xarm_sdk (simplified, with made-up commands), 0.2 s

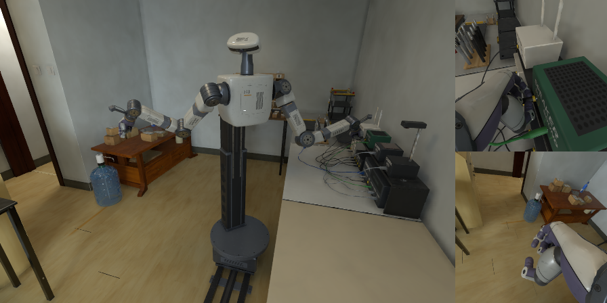R -192 -692 286, 5 -33 -94, -99 -13 0, 11, tips 17 28 106, 17 66 108, 7 43 74, -10 40 66, -21 39 59. L 288 790 179, 39 42 -82, 76 -65 3, 0, tips 12 -40 104, 18 -60 108, 7 -45 63, -10 -43 56, -22 -42 51. Base. Camera 1206 -669 719, -83 39 -39, 43 90 -1
right.set_servo_cartesian([-191.8, -692.3, 286.0, -179.8, -19.4, -82.5])
right.set_gripper_position(100)
right.move_thumb(17.3, 28.1, 106.1)
right.move_index(17.3, 65.6, 108.1)
right.move_middle(6.6, 43.2, 73.9)
right.move_ring(-10.3, 40.4, 66.1)
right.move_little(-21.2, 39.3, 59.2)
left.set_servo_cartesian([288.1, 789.6, 178.6, 178.2, -34.9, 50.2])
left.set_gripper_position(0)
left.move_thumb(12.4, -40.4, 104.4)
left.move_index(18.0, -59.7, 108.3)
left.move_middle(6.7, -45.0, 62.9)
left.move_ring(-10.3, -43.0, 55.5)
left.move_little(-22.2, -41.6, 50.8)
base.move(0.0, 0.0, 0.0)

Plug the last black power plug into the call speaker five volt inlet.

right.set_servo_cartesian([-190.2, -692.2, 286.3, -180.0, -19.4, -82.6])
right.set_gripper_position(103)
right.move_thumb(17.4, 27.7, 106.2)
right.move_index(17.6, 66.1, 108.3)
right.move_middle(6.6, 43.2, 74.0)
right.move_ring(-10.3, 40.5, 65.6)
right.move_little(-20.9, 39.3, 59.1)
left.set_servo_cartesian([299.1, 794.7, 183.8, 178.9, -35.9, 49.4])
left.move_thumb(22.9, -66.3, 81.5)
left.move_index(26.6, -26.5, 80.6)
left.move_middle(6.6, -45.0, 63.0)
left.move_ring(-10.4, -43.0, 55.2)
left.move_little(-21.7, -41.7, 51.0)
